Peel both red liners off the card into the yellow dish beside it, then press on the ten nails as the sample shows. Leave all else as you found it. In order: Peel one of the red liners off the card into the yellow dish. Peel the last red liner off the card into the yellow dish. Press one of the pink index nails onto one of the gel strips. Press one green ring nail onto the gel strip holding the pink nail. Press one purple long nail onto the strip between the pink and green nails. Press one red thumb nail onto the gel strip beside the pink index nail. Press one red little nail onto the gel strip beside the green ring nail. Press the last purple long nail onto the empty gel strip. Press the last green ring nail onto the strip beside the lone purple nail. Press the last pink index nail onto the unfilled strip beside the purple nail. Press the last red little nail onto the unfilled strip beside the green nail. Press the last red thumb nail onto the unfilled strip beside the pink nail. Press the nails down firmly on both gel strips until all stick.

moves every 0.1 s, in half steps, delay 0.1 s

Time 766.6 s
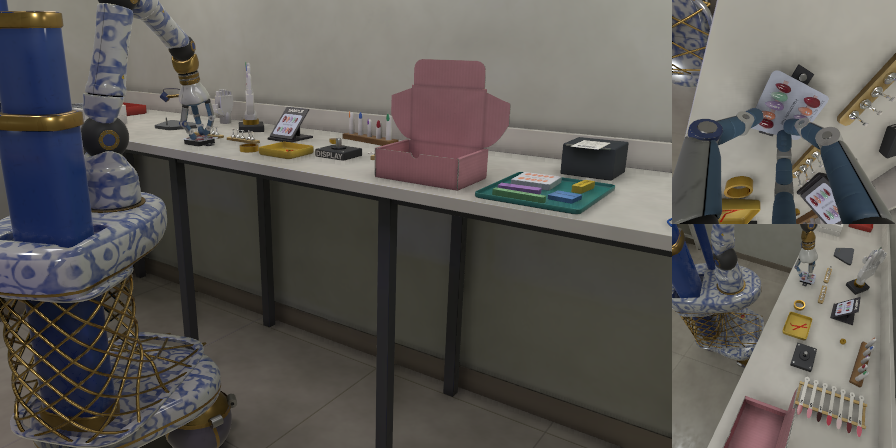C518 R396578733512598517560480577019t500464647i507504647m493504647e371483651

R502502501
hold
R501500503
Rt500499500
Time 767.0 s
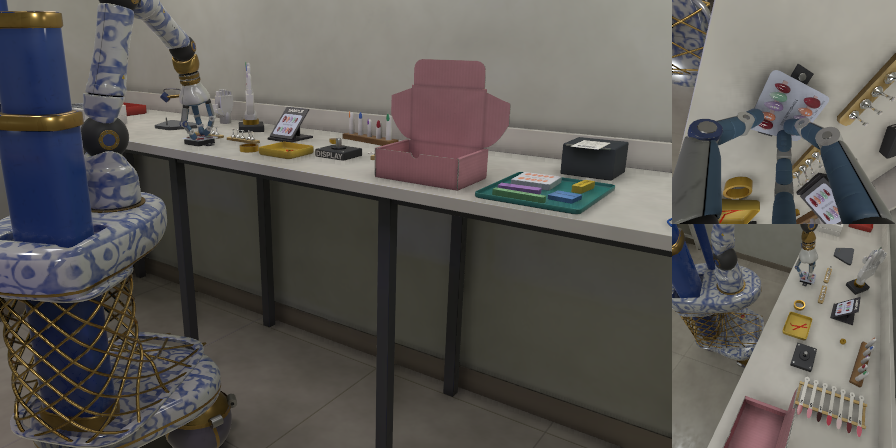C518 R396578734512598516560480577019t500465647i507504647m493504647e371483651

R503502504
hold
R501502503
R501502503t500501500
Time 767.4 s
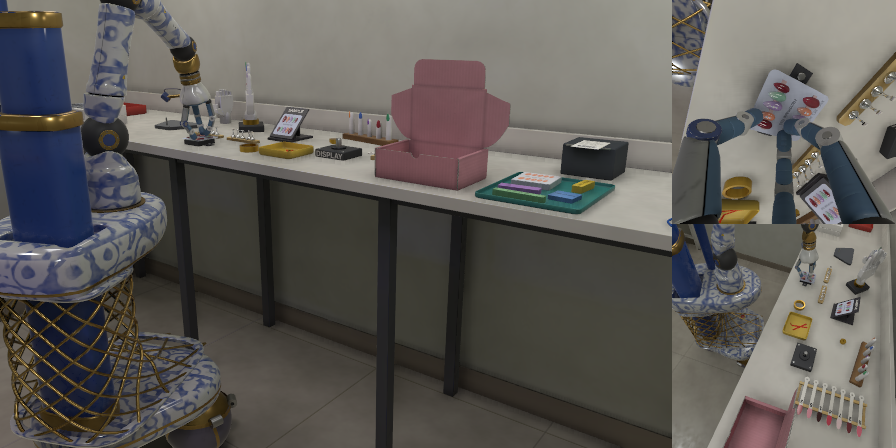C518 R397578734511598516560480577019t500464646i507504647m493504647e372483652

hold
Rt500502500
hold
hold
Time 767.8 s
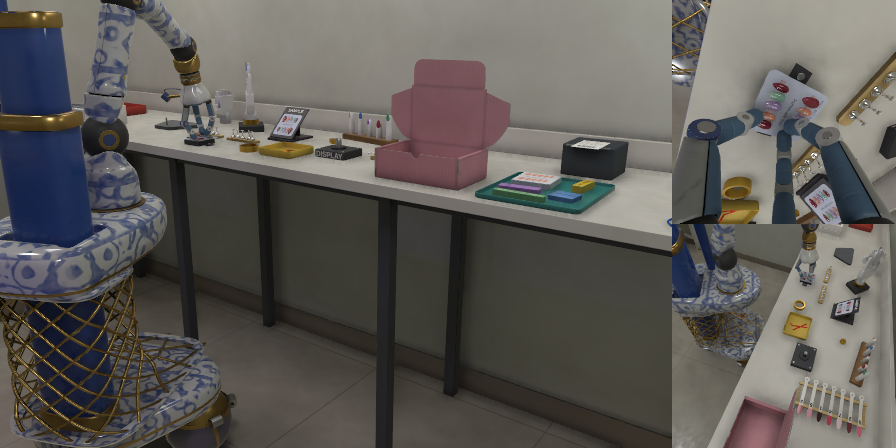C518 R397578734511598516560480577018t500465646i507504647m493504647e372483652

hold
Rt500499500
R500500500t500498500
R500498500t500497500
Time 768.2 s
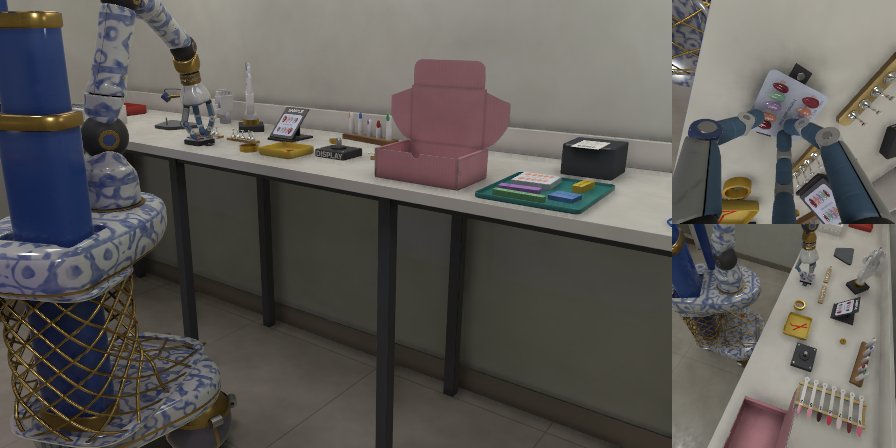C518 R397578734511598516560480577018t500466646i507504647m493504647e372483652

R500496500t500496501
R500494500
R501492503t500500501
R503494504t500501500
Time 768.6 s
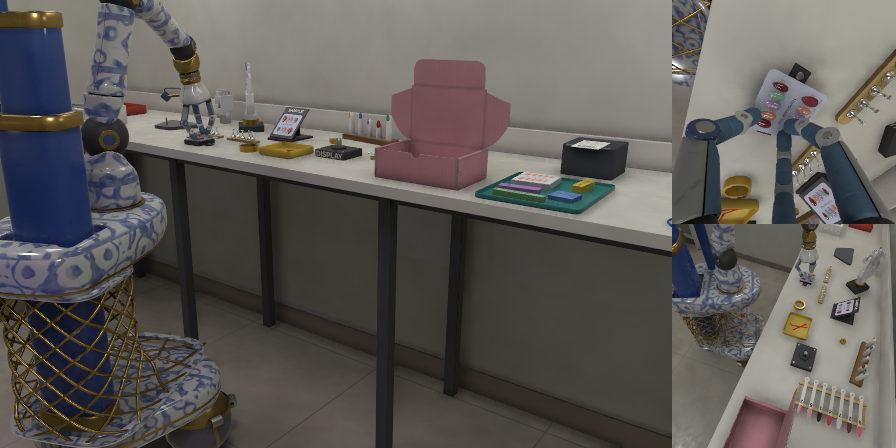C518 R397577734512598517560480577020t500462647i507504647m493504647e371483651

R503498504t500502500
hold
hold
R500498500
hold
